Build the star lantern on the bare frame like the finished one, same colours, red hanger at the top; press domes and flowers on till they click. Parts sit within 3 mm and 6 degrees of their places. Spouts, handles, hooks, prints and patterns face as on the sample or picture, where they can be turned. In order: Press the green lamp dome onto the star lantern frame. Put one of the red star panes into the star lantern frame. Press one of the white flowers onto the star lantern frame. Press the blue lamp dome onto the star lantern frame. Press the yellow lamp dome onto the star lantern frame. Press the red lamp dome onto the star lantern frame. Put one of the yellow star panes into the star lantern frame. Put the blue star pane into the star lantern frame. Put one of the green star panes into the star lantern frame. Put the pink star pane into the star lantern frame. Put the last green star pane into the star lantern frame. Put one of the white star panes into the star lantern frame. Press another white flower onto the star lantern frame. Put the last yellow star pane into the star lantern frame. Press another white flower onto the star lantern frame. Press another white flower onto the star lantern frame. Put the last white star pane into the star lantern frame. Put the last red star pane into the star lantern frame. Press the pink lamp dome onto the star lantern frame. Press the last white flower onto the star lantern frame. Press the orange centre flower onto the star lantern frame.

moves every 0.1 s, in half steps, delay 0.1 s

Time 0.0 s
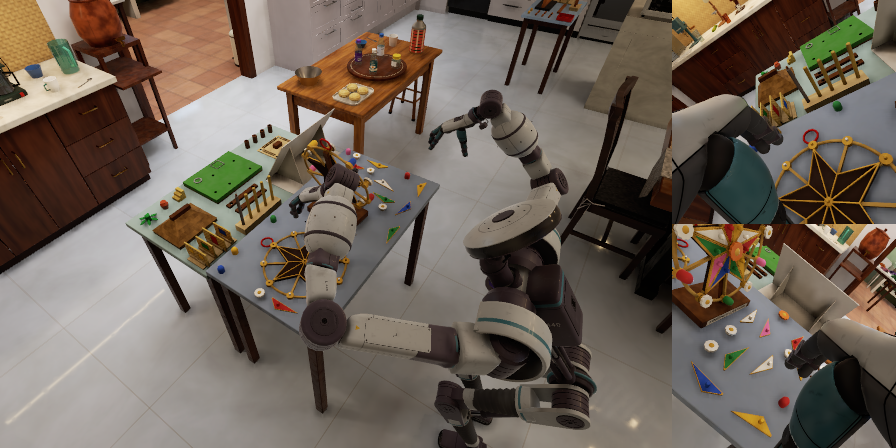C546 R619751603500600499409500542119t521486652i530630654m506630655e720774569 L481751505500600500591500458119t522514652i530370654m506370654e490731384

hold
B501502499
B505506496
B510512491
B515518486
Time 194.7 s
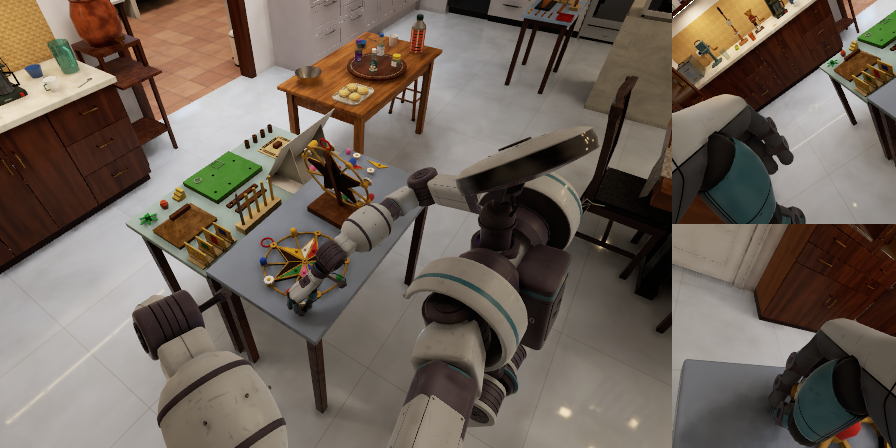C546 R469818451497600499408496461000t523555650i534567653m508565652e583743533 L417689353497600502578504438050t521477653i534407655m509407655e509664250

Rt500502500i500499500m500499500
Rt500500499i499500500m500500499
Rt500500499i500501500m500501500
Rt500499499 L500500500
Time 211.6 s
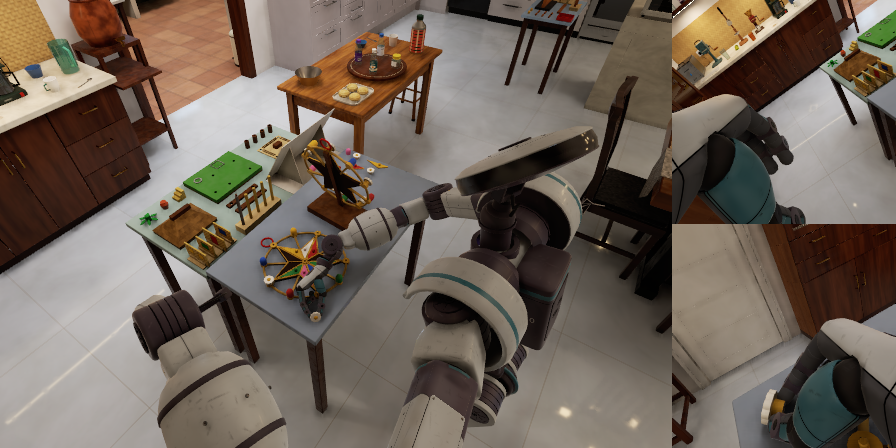C546 R479819449518561423403498475004t523541653i524576655m509556579e598757529 L417689353497600502578504438050t521477653i534407655m509407655e509664250

hold
Rt500505499i501495499
Rt499500500i500499500
Rt500499500i500501500
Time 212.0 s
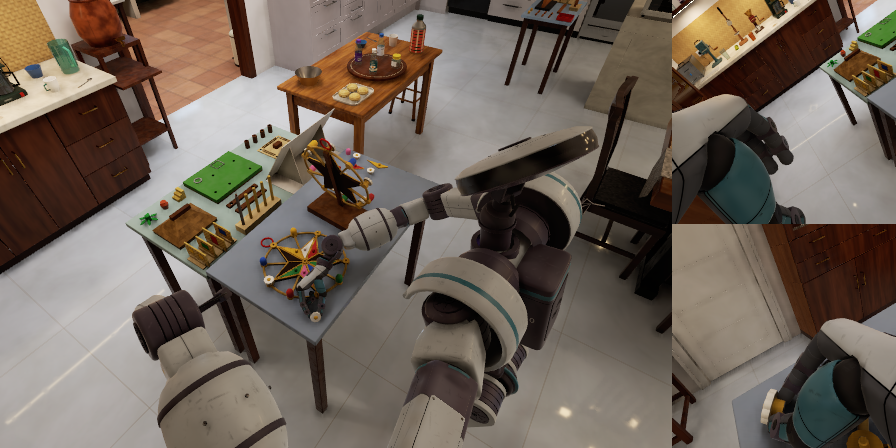C546 R479819449518561423403498475005t523541653i524577655m509556579e598757529 L417689353497600502578504438050t521477653i534407655m509407655e509664250

hold
Rt501499500i500501500
hold
Rt500498500i499502500
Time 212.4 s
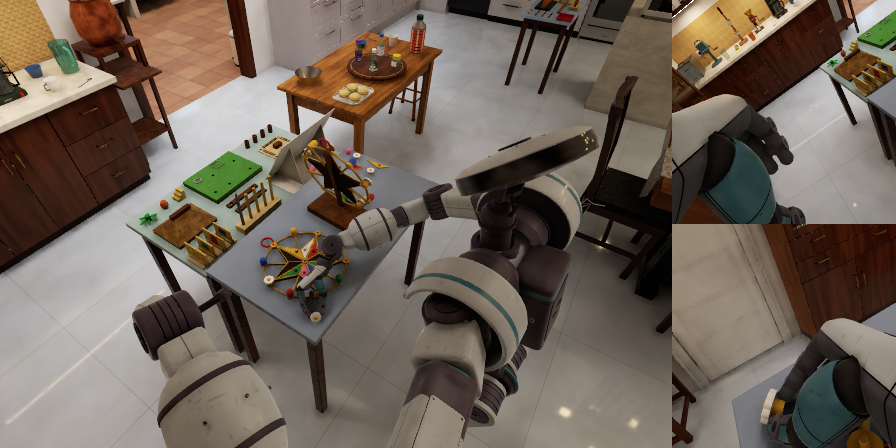C546 R479819449518561423403498475007t523539653i524578655m509556579e598757529 L417689353497600502578504438050t521477653i534407655m509407655e509664250

Rt500497500i499503500
Rm500500501
Rt499498500m500501504
Rt499498500m500499508
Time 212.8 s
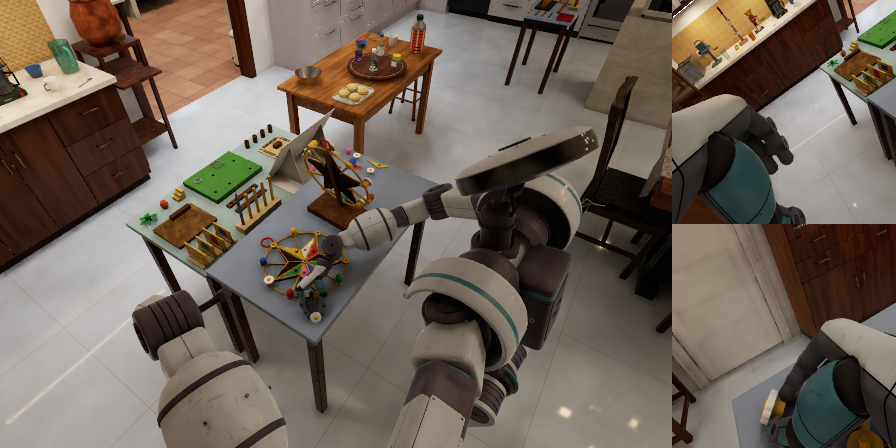C546 R479819449518562423403498475012t523536653i523581655m509556581e598757529 L417689353497600502578504438050t521477653i534407655m509407655e509664250

Rm500496507
Rt499497500i500502500m500499507
Rt499495500i499504500m500500506
Rt499496500
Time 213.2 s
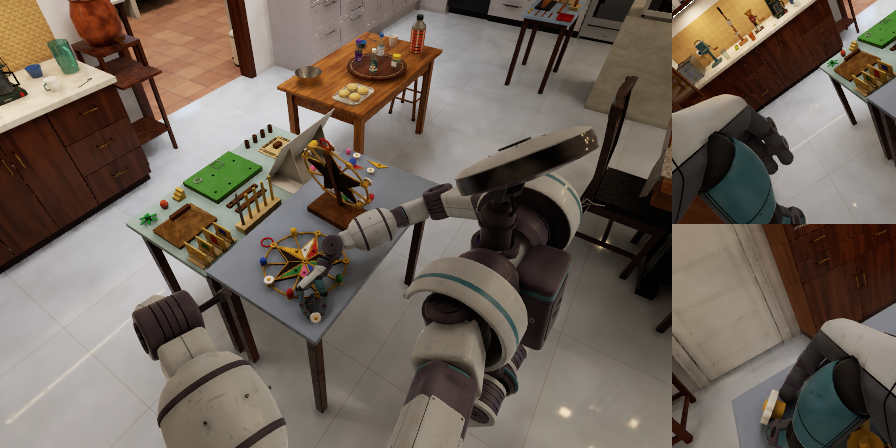C546 R479819449518562423403498475015t522533653i523584655m509554590e598757529 L417689353497600502578504438050t521477653i534407655m509407655e509664250

Ri500502500
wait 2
R500490506t500497500i500502499m500500501
R497470518
R496458520507500502500i499502500
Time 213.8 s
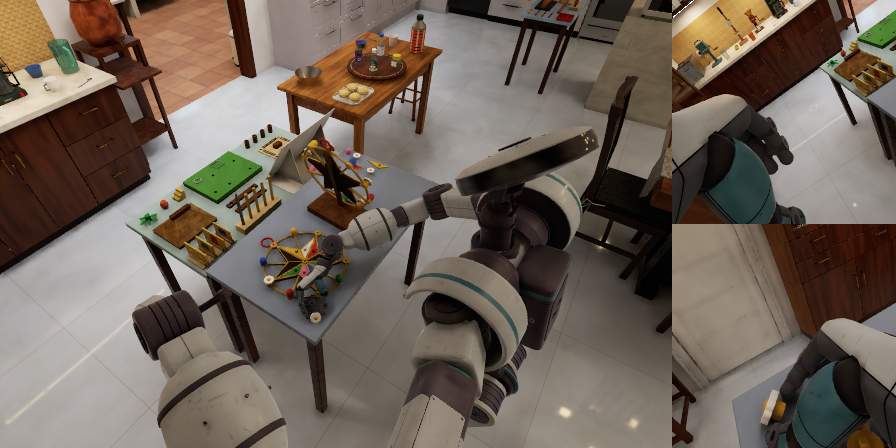C546 R479818450518561423403498475020t521530653i523586655m509554593e599756530 L417689353497600502578504438050t521477653i534407655m509407655e509664250

R498460507520500504500e494448537
R502472493531500507500t500499500e487434541
R504478486536500510500e483430541
R505484482536500510500t500497500i500503500e477432536
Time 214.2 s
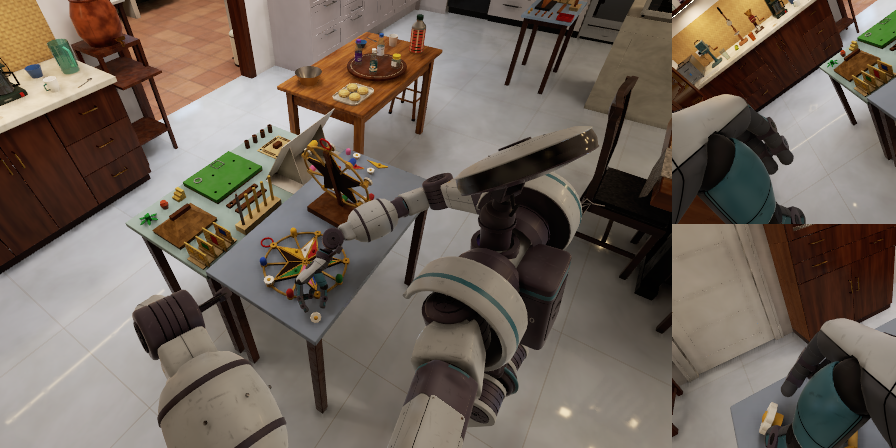C546 R478811451515573434403498475022t521528653i522588655m509554593e597744537 L417689353497600502578504438050t521477653i534407655m509407655e509664250

R507486481536500510500t500493500i499506500e476438530
R506484484536498510500t500490500i499509500e475448522
R506484484537498512500t500489500i499510500e480466510
R505486482538500510500t500491500i500509500e484486501
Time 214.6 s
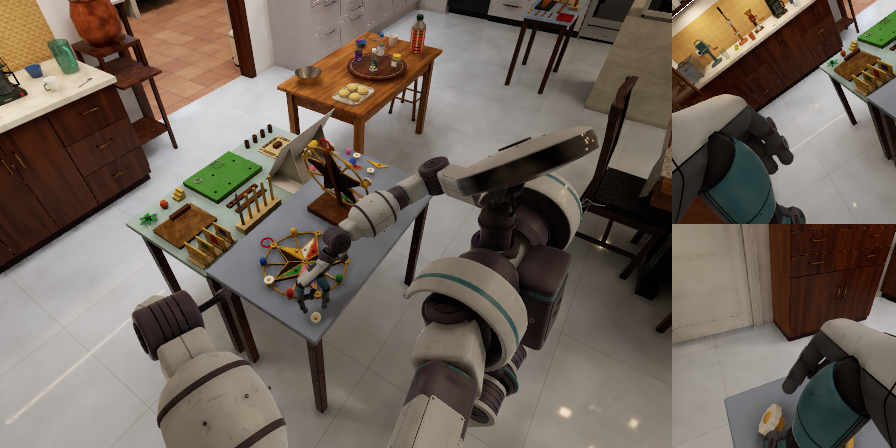C546 R479809449510589455404497474034t521520653i521596655m509554593e592734542 L417689353497600502578504438050t521477653i534407655m509407655e509664250

R505484482539500511500e484500494
R505486482539500511500e483508491
R505488482537500512500
R504488484534500511500
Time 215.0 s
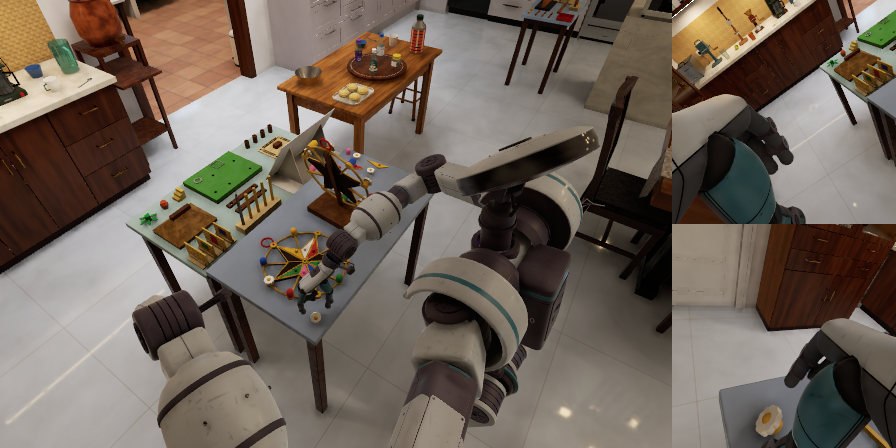C546 R480806446502598480404496473045t521513653i521603655m509554593e589735540 L417689353497600502578504438050t521477653i534407655m509407655e509664250

R504490486531500507500
R501492489523500506500
R500496494511500503500
hold
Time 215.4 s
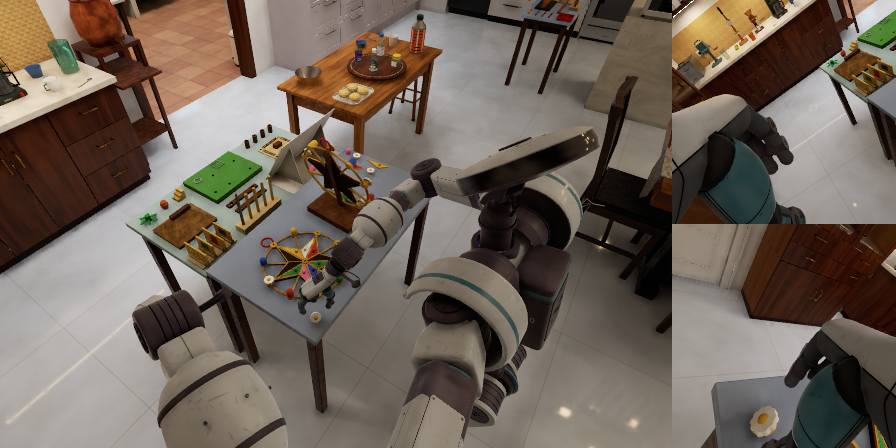C546 R480804444496600498404496472045t521513653i521603655m509554593e585737538 L417689353497600502578504438050t521477653i534407655m509407655e509664250

hold
hold
Rt500499500i500502500
Rt500493501i503508501m499502514
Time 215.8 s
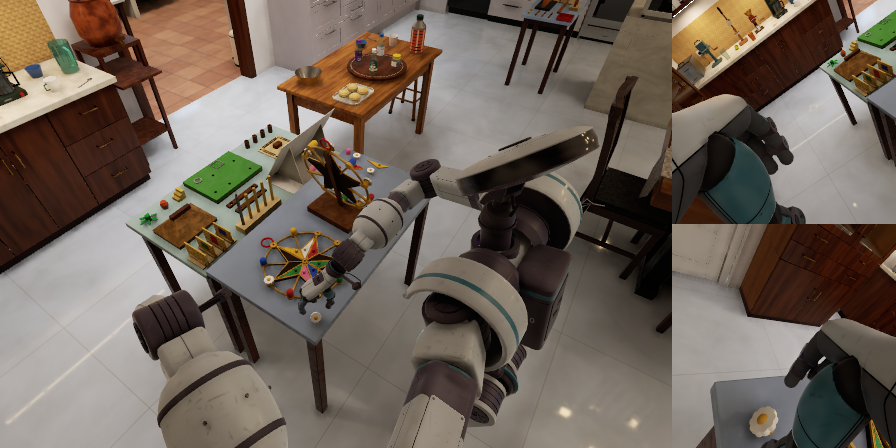C546 R481804444497600499404496472045t521513653i521603655m509554593e585737538 L417689353497600502578504438050t521477653i534407655m509407655e509664250

Rt500484501i506515501m498518542
Rt500479499i509521499m499545555
Rt500482498i508514499m501570542
Rt500489498i506510498m502549519
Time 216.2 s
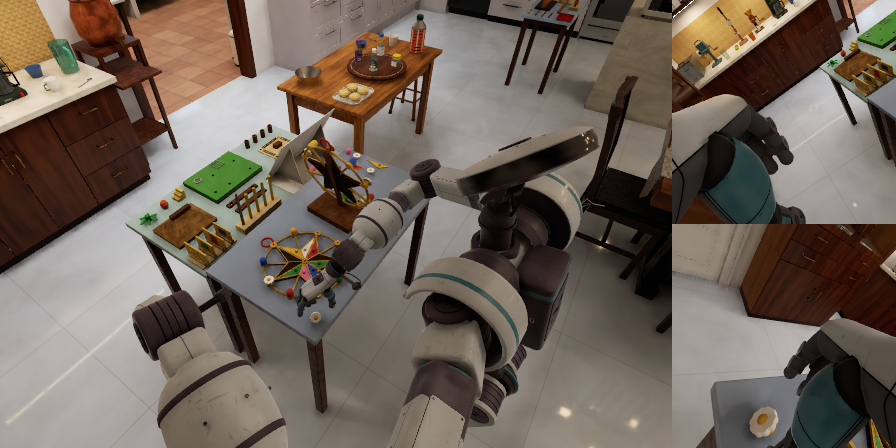C546 R480804444497600499404496472090t521494653i529623655m507585647e585737538 L417689353497600502578504438050t521477653i534407655m509407655e509664250

Rm502531502
hold
hold
R501504496512502505500t500503501i500496501m500496499
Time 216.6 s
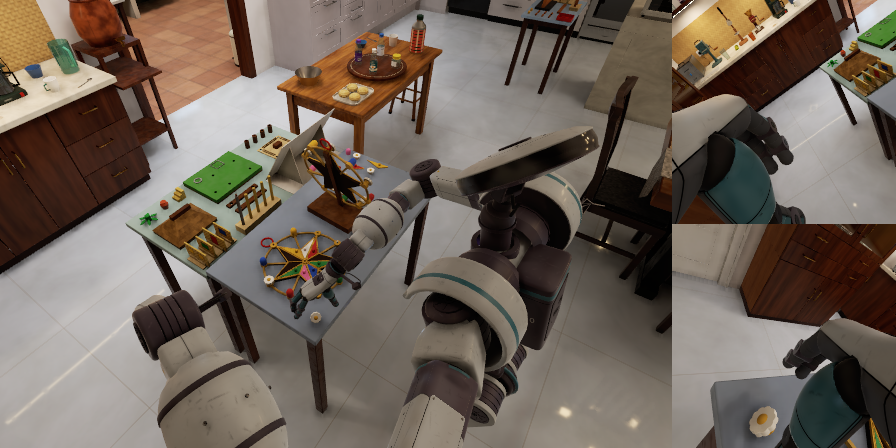C546 R480804444497600499404496472119t521486652i533630654m509629655e585737538 L417689353497600502578504438050t521477653i534407655m509407655e509664250

R503508489523504508500t500506502i500493501m500491500
R504510484528506510500t500509501i500491500m500489500
R504508484528506510500t500511501i500491500m500489500e472520475
R504510486528504510500t500511500i500490500m500489500e469518474
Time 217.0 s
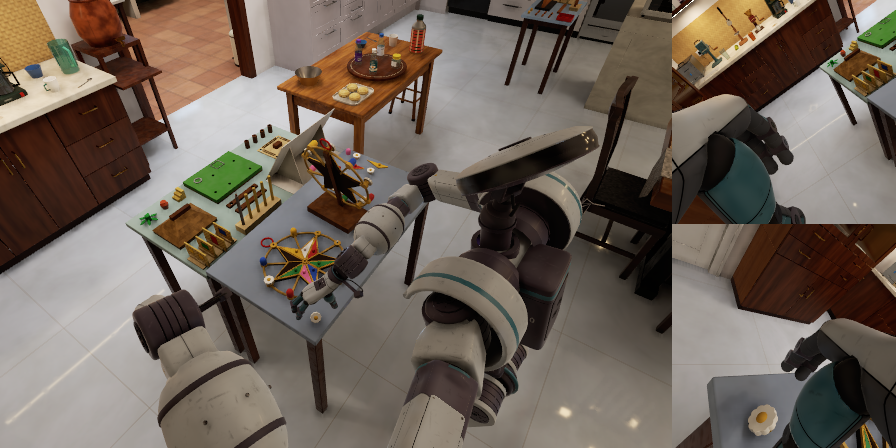C546 R481806443491599513403495475104t521495654i533620655m509619655e581741533 L417689353497600502578504438050t521477653i534407655m509407655e509664250

R504510486528504510500t500510500i500490500m500489500e469520472
R504512486528506510500t500509500i500490500m500490500e469524467
R504510486528506510500t500510500i500490500m500490500
R504510484528504510500t500509500i500489500m500490500
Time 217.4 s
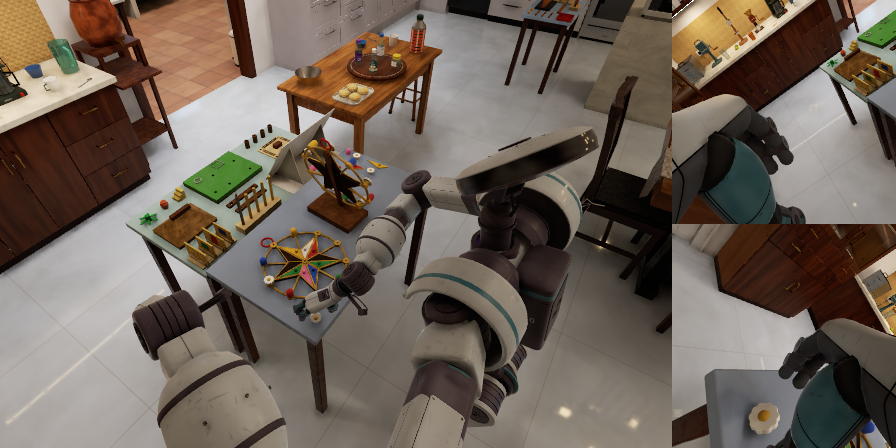C546 R481808441485593533403492477078t521507654i533607655m509605655e575745527 L417689353497600502578504438050t521477653i534407655m509407655e509664250

R504514484528504510500t500509500i500489500m500495500
R502512485528506510500t500509500i500496500m500495500
R503512489528506510500t500501500m500499500e463518461
R503512489528506510500t500500499i500497499m500496499e463514461
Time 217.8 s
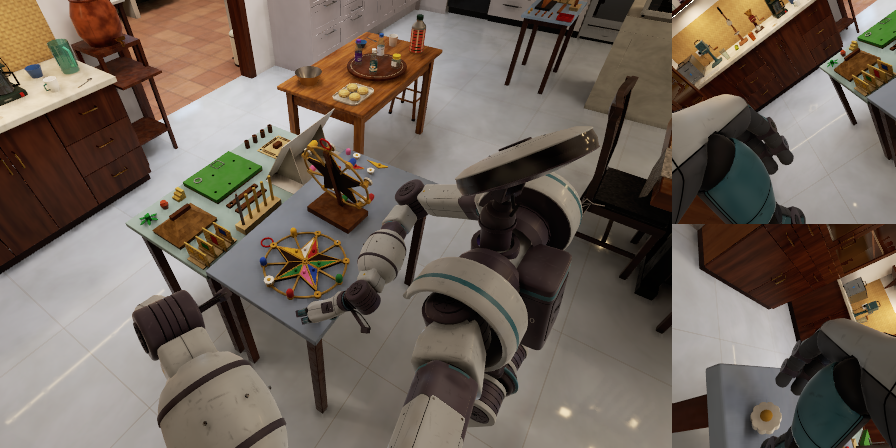C546 R482809439480584550403489479057t521519654i533596655m509597655e569750520 L417689353497600502578504438050t521477653i534407655m509407655e509664250

R503514489530504510500i500498500m500498500
R504514486528504509500t500504500i500498500
R504516486528506509500t500504500i500499500m500499500
R502512487528506510500t500501500e481534451
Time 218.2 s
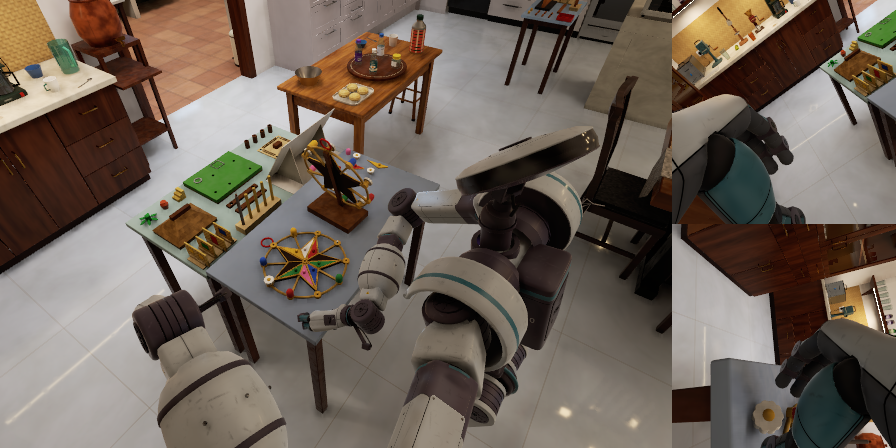C546 R482812438476571566403486479054t521520653i533594655m509595654e563754511 L417689353497600502578504438050t521477653i534407655m509407655e509664250

R501512489528506510500t500501500e497542453
R502510493t500501500i501500500e505532469
R501502498507500502500e503512489
hold
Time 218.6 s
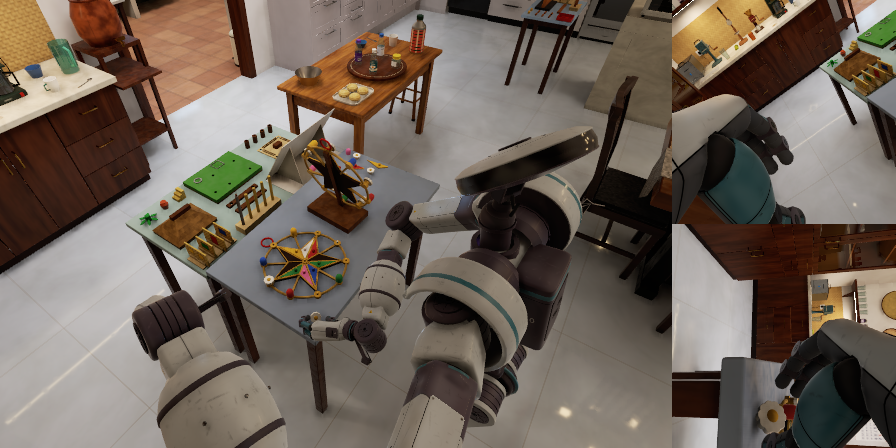C546 R482813436475559577403484480052t522521653i534594654m509594654e563760505 L417689353497600502578504438050t521477653i534407655m509407655e509664250

hold
R496506507t500502500i500499500m500499500e511508501
R495512512t500503500e521516502
R494516516500502500500t501512498i499494499m500495499e528520502
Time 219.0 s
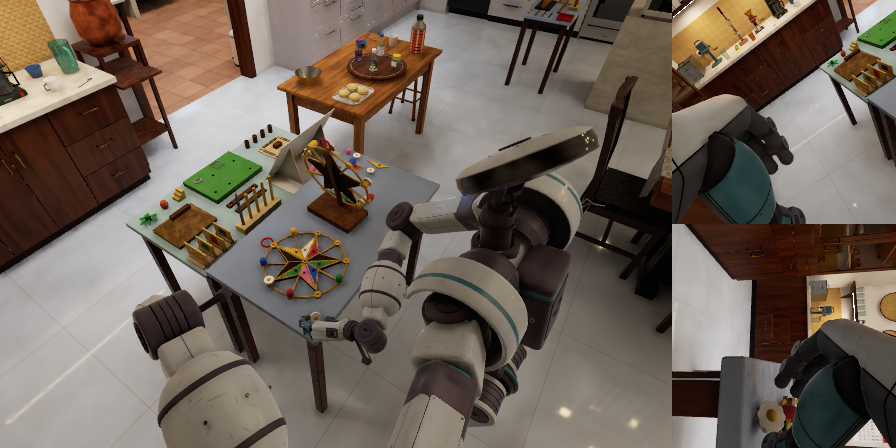C546 R482814437474558577403484480050t522522653i534593654m509593654e565761505 L417689353497600502578504438050t521477653i534407655m509407655e509664250

R494514516t500501500i500499500m500499500e525516501
R494514516
R496514516501500502500
R497510509
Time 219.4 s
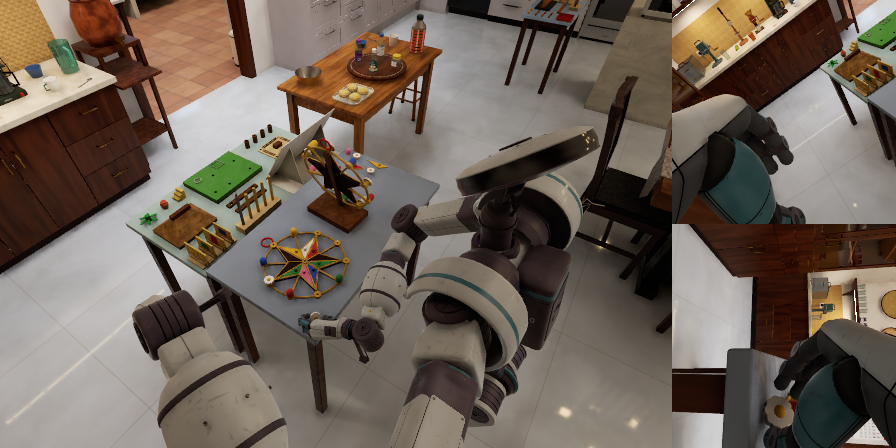C546 R481817440475558577403484481046t522525653i534592654m509592654e569763506 L417689353497600502578504438050t521477653i534407655m509407655e509664250

hold
hold
Rt500501500i500499500m500499500
Rt500504500i500496500m500496500
hold
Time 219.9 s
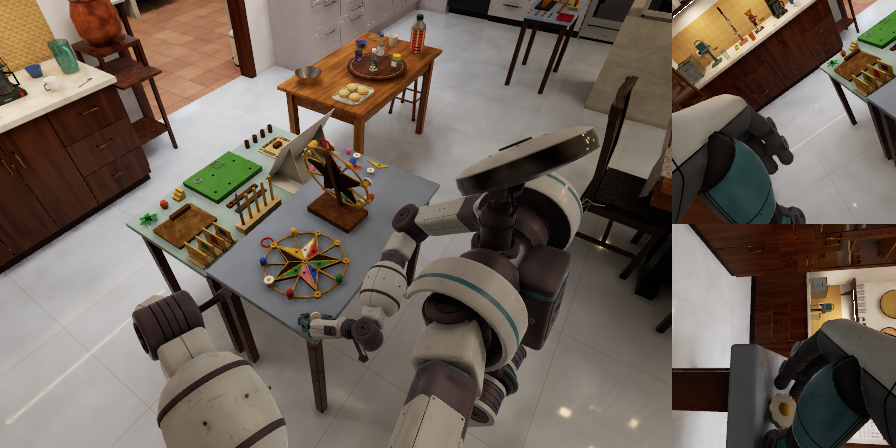C546 R481818441474558577403483481044t522525653i534590654m509590654e569763506 L417689353497600502578504438050t521477653i534407655m509407655e509664250

Rt500504500i500496500m500496500
Rt500504500i500496500m500496500
Rt500504500i500496500m500496500
Rt500504500i500496500m500496500
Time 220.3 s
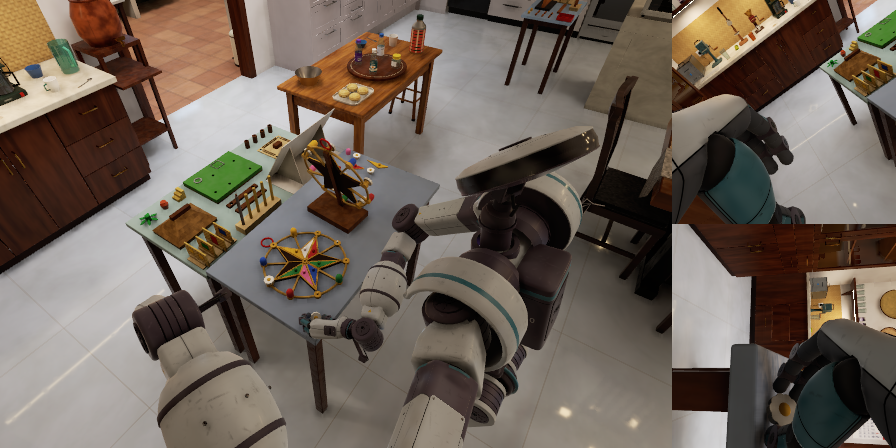C546 R481818441474558577403483481034t522530653i534585654m509586654e569763506 L417689353497600502578504438050t521477653i534407655m509407655e509664250

Rt500499500i500496500m500501500
Ri500496500
Rt500506499i499499500m500497500
Rt501518496i499495498m500492498
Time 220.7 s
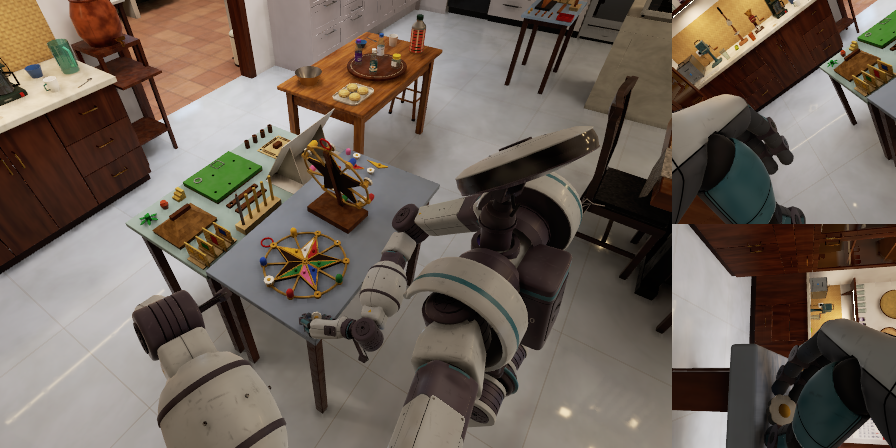C546 R481818441474558577403483481033t522530653i534582655m509585654e569763506 L417689353497600502578504438050t521477653i534407655m509407655e509664250

Rt501519496i499494498m500491498
Rt501519496i499492498m499491497
Rt502519495i499491498m499490496
hold
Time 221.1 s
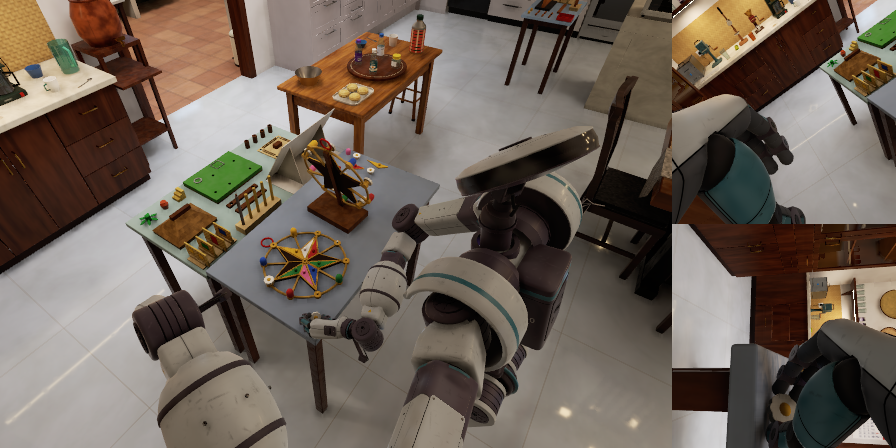C546 R481818441474558577403483481030t522533653i534582654m509585654e569763506 L417689353497600502578504438050t521477653i534407655m509407655e509664250

hold
R501482504491498497500
R500464508481496493500
R499454519472496491500t501520494
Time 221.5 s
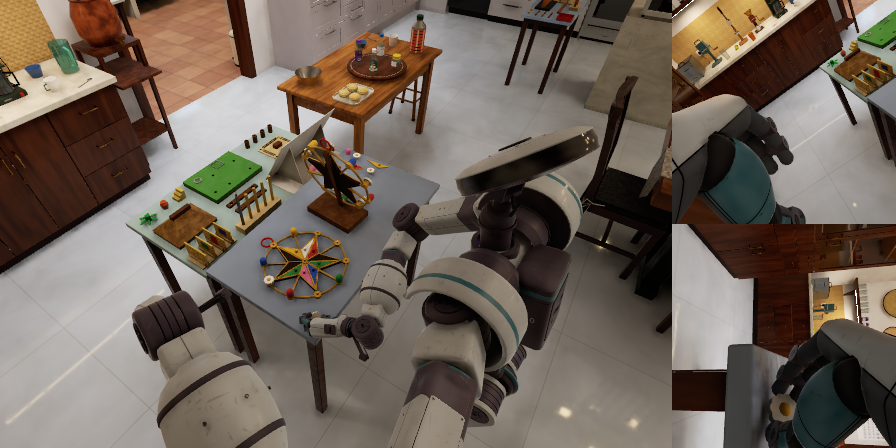C546 R481814442475563573403484480029t522533653i534582654m509584654e571762509 L417689353497600502578504438050t521477653i534407655m509407655e509664250

R500462523467496489500t501523493i498489497m500488496e530470554
R498466530465494487500t502526492i498488496m500487495e534466559
R497470532465494487500t502527491i498487496m500486495e541466561
R500482542463494488500e552466562
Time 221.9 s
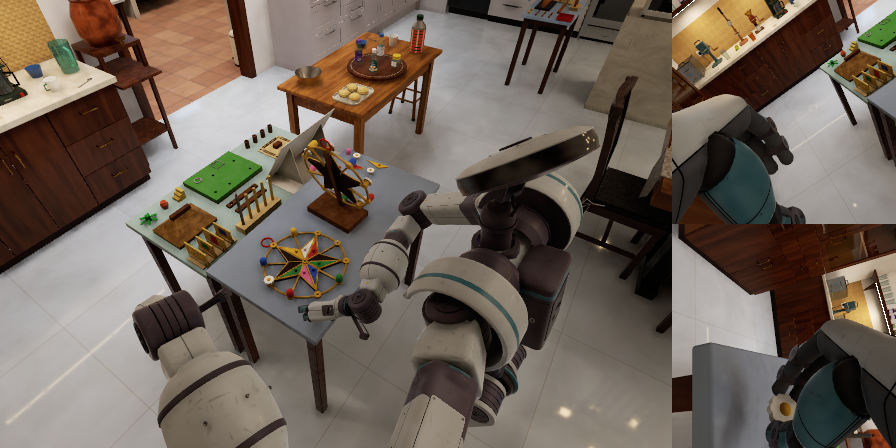C546 R481808446479580556403488480029t522534653i534582654m509584654e578756520 L417689353497600502578504438050t521477653i534407655m509407655e509664250

R500488550463494488500
R501496558463494488500
R501498558464494485500
R499498559464494485500
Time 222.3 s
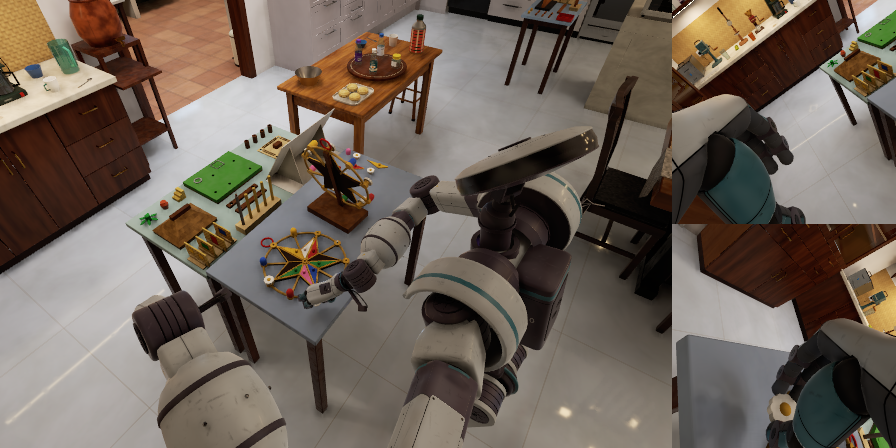C546 R481807456486593533403492479029t522534653i534582654m509584654e589748532 L417689353497600502578504438050t521477653i534407655m509407655e509664250

R498498557463494488500
R499500559463496488500e549448546
R499502559465496487500
R499510546472496490500
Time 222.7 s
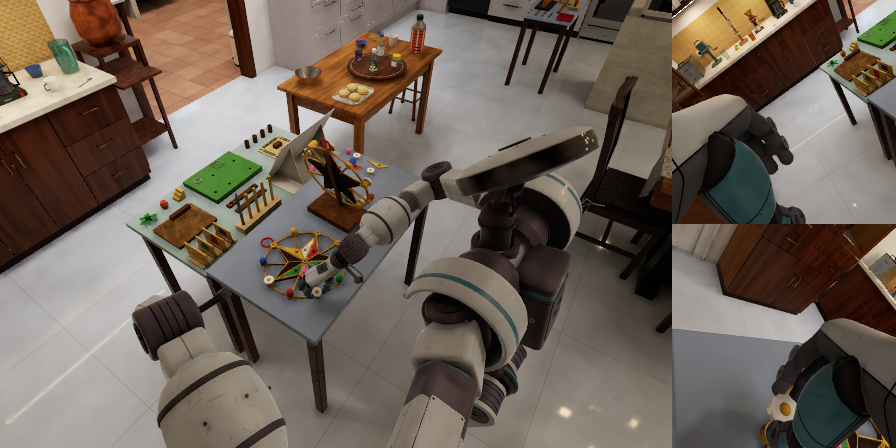C546 R481807466494599508403496477029t522534653i534582654m509584654e598738542 L417689353497600502578504438050t521477653i534407655m509407655e509664250

R500522529479498494500
R500518513
R498506507t502524493i498489497m499487495
Rt502518496i499492498m499490497
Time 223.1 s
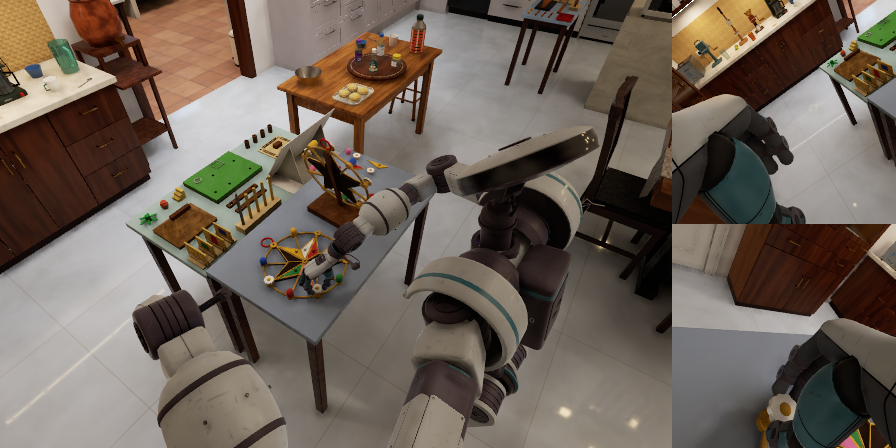C546 R481810470496600499403496476029t522534653i534582654m509584654e601736543 L417689353497600502578504438050t521477653i534407655m509407655e509664250

Rt502518495
hold
hold
R499502498502498499500
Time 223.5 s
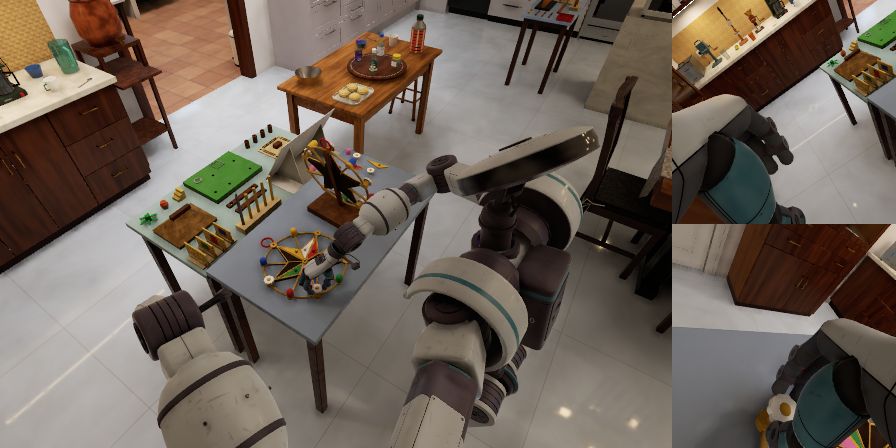C546 R481810470496600499403496476029t522533653i534582654m508584654e601736543 L417689353497600502578504438050t521477653i534407655m509407655e509664250

R501504496504494499500
R501506496504494501500
R500506500
R500508500
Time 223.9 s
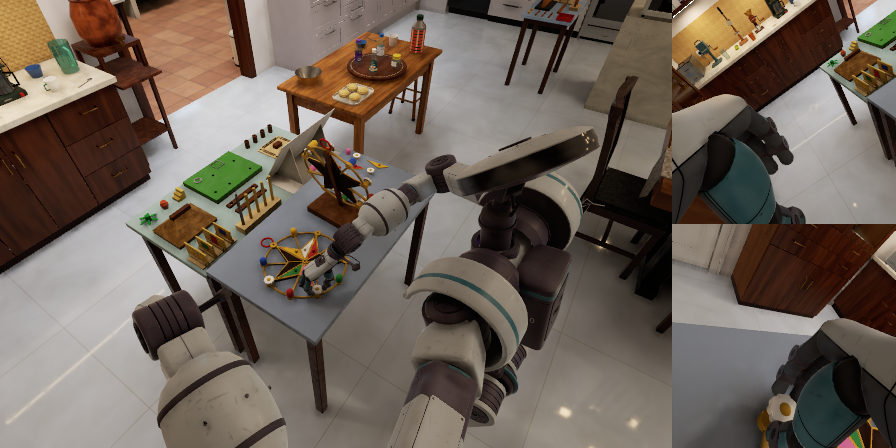C546 R481811469496600502404497473029t522533653i534582654m508584654e600736543 L417689353497600502578504438050t521477653i534407655m509407655e509664250

R500508500
R500510500
R500510500
hold
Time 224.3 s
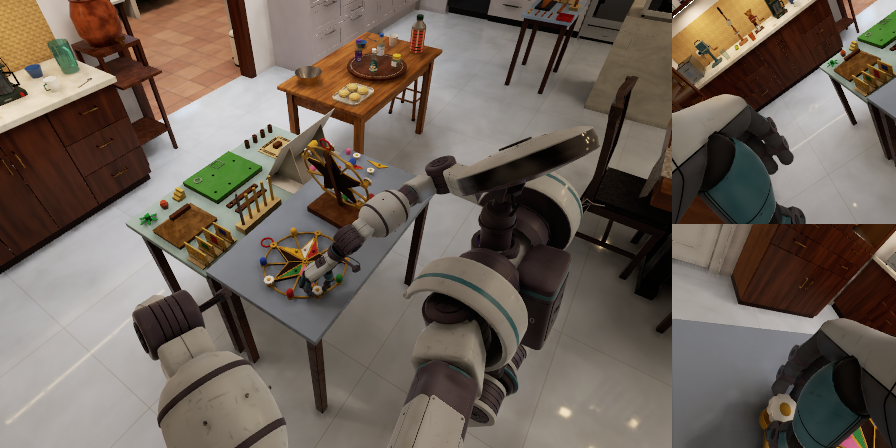C546 R481813470496600501404497473029t522533653i534582654m508584654e600737543 L417689353497600502578504438050t521477653i534407655m509407655e509664250

hold
hold
R500502500
R500506500
R500512500
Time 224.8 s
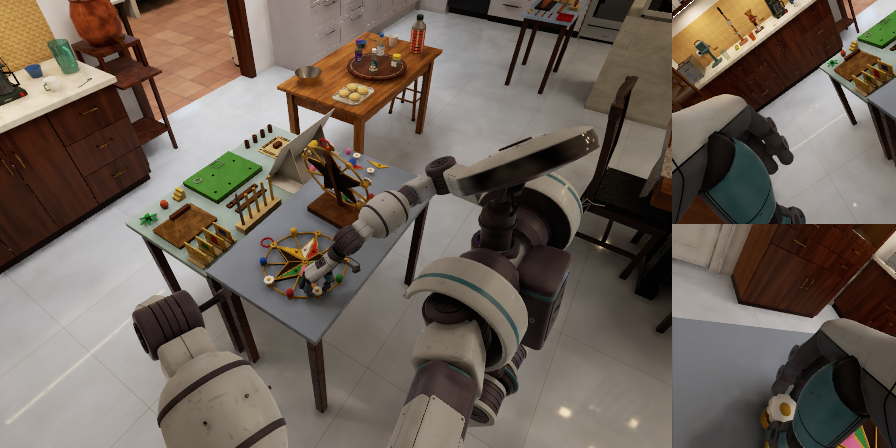C546 R481814469496600501404497473029t522533653i534582654m508584654e600737542 L417689353497600502578504438050t521477653i534407655m509407655e509664250

R500514500
R501516502t502521494i498490497m500489496
Rt502524493i498489497m500488495
Rt502527492i498488497m500486495
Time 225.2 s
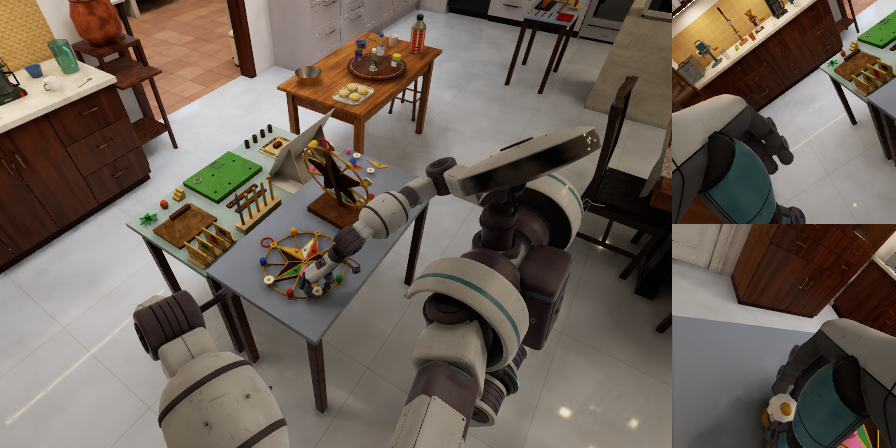C546 R481814469496600501404496473029t522533653i534581654m509584654e600738542 L417689353497600502578504438050t521477653i534407655m509407655e509664250

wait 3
R500506500t501514497i499494499m500493498
R501500502t500499500i500499500m500499500
R501492502i500501500m500500499
R506484507t500505500i499499500m500499500
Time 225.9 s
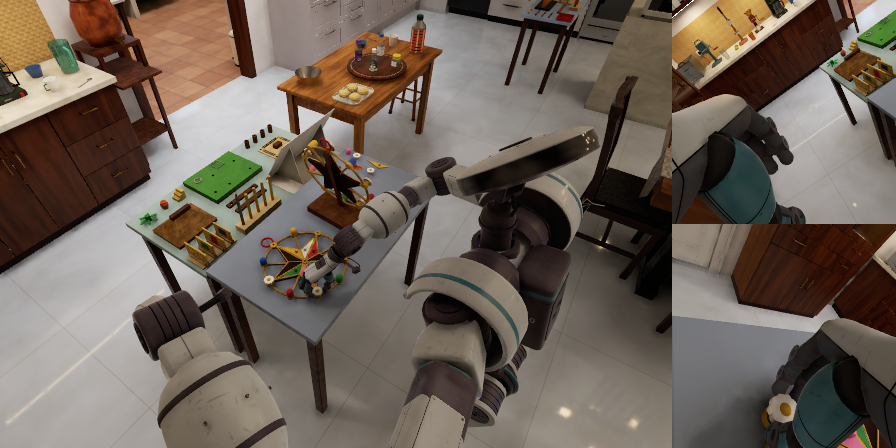C546 R481814469496600501404497473032t522531653i534583654m509585654e600738542 L417689353497600502578504438050t521477653i534407655m509407655e509664250

R523468520500498500500t501517496i499493498m500493498
R542456536t502526492i498486496m500487496
R566458555499498498500t502524492i498486496m499486495
R582468567499496498500i499491498m499492497e590444538
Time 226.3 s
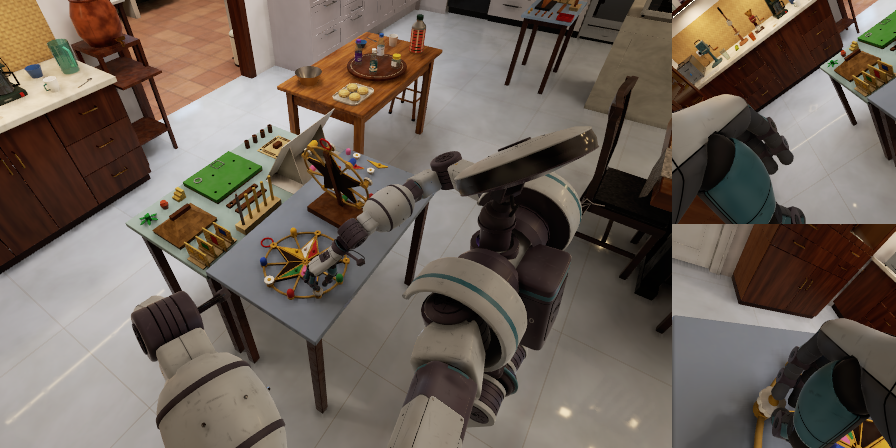C546 R489806476496600501404497472000t524555646i532571651m509574650e609732547 L417689353497600502578504438050t521477653i534407655m509407655e509664250

R572482560t498480507i501509503m501506504e582450530
R539494532
hold
Rm500502501
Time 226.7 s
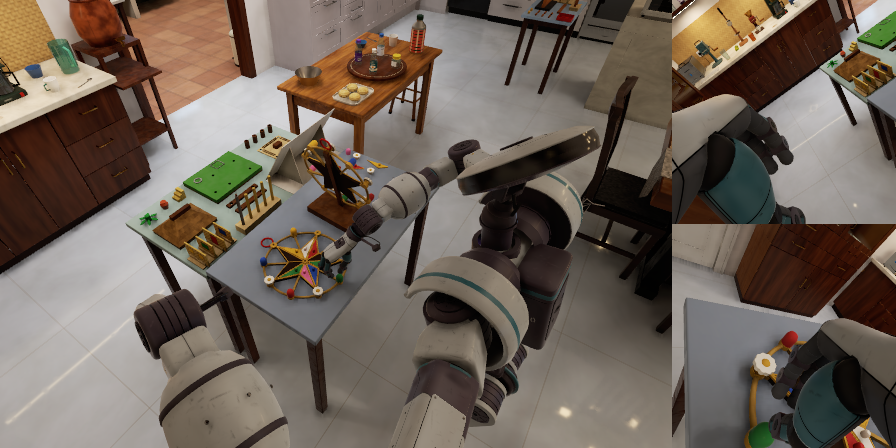C546 R498804484496600501404497471022t522537653i533580654m509579654e620725551 L417688353497600502578504438050t521477653i534407655m509407655e509664250

R504500505500500500500
R525496522500498500500
R549496540500496500500
R569498559500494500500
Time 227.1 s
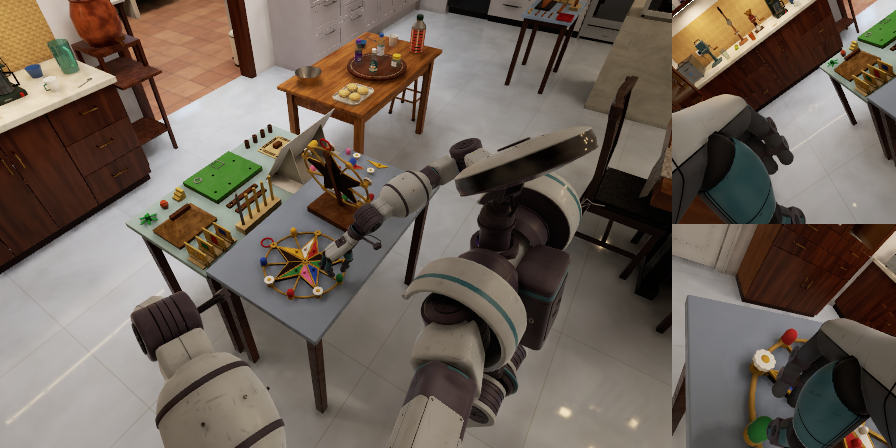C546 R502803488496600501405497470024t522536653i533580654m509580655e626722552 L416689353497600502578504438050t521477653i534407655m509407655e509664250

R584502571498494501500
R590502578498496501500e602442507 L500500500
R590502578
R588502578499498498500
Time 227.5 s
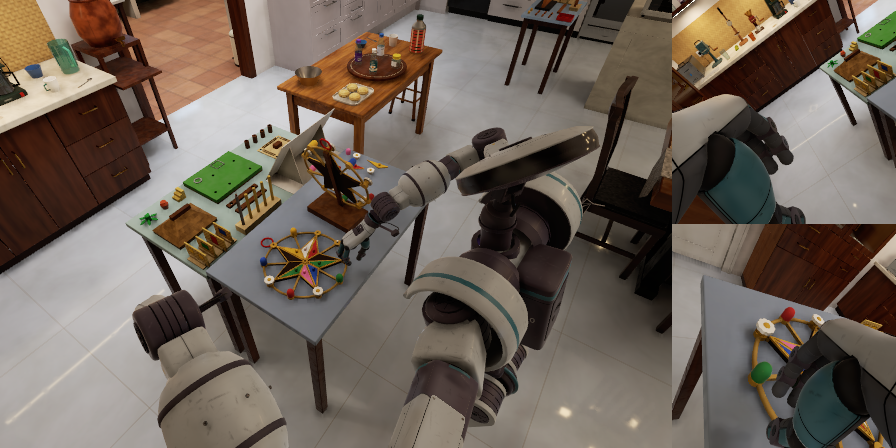C546 R520803503495600501406496467024t522536653i533580654m509580655e646712554 L417689353497600502578504438050t521477653i534407655m509407655e509664250

R590504578
R588502580
R586502581499502498500
R585504583499504496500
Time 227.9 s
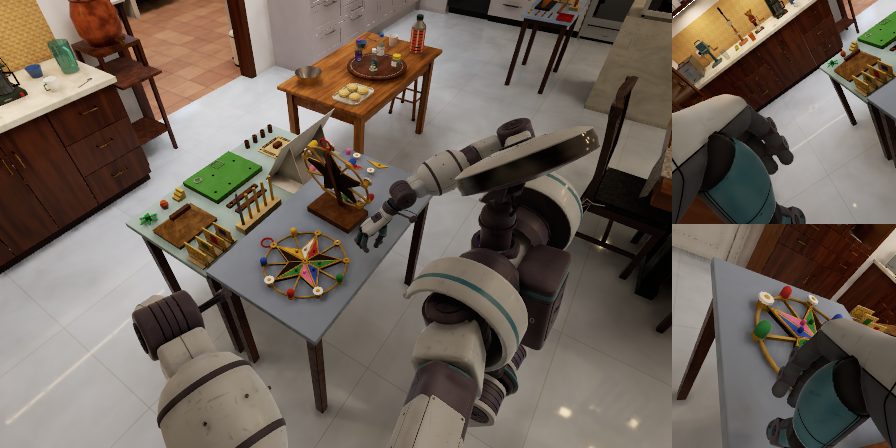C546 R538804520496600501406496466024t522536653i533580654m509580655e665703551 L417689353497600502578504438050t521477653i534407655m509407655e509664250

R583504584499506496500
R582502586499508496500
R577500590499512498500
R571498594501514498500
